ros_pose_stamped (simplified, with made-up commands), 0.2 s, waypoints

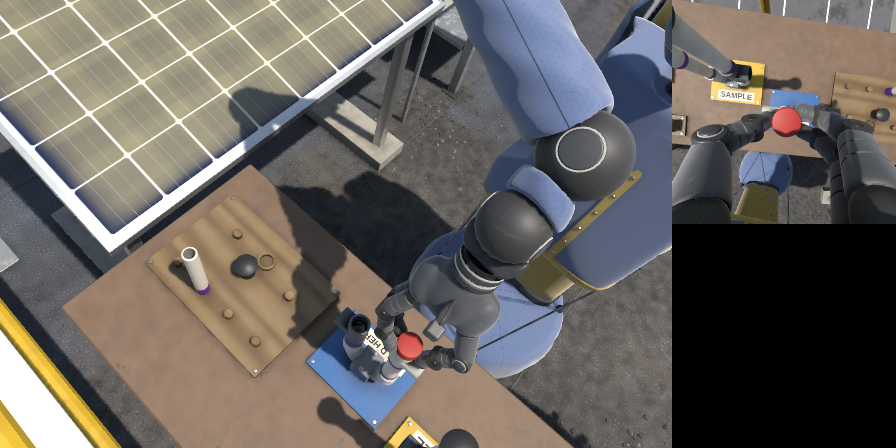R 698 28 247, 30 4 -95, 19 -98 2, 26, tips 0 -24 175, 15 24 177, -15 26 178. Base. Camera 946 71 939, -36 -33 -87, -77 63 8
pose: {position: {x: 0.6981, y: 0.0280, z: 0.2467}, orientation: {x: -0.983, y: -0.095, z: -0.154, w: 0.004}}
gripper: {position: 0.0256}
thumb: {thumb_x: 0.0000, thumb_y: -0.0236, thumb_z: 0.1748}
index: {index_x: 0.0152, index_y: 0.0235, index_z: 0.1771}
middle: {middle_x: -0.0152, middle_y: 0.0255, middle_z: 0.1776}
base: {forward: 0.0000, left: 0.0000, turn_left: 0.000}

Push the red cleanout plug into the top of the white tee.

pose: {position: {x: 0.7000, y: 0.0270, z: 0.2455}, orientation: {x: -0.984, y: -0.095, z: -0.150, w: 0.003}}
gripper: {position: 0.0115}
thumb: {thumb_x: 0.0000, thumb_y: 0.0090, thumb_z: 0.1592}
index: {index_x: 0.0152, index_y: -0.0033, index_z: 0.1672}
middle: {middle_x: -0.0152, middle_y: -0.0035, middle_z: 0.1667}
base: {forward: 0.0003, left: 0.0000, turn_left: 0.000}
